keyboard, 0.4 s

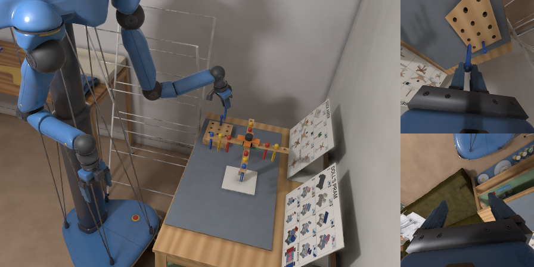R -326 1032 893, 11 99 -8, 58 0 81, 94. L 209 994 1489, 32 93 20, -52 0 85, 18. Base. Camera 2004, 4 63 78, 100 -7 0

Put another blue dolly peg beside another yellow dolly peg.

L> d36 r71 s53 l1 x18
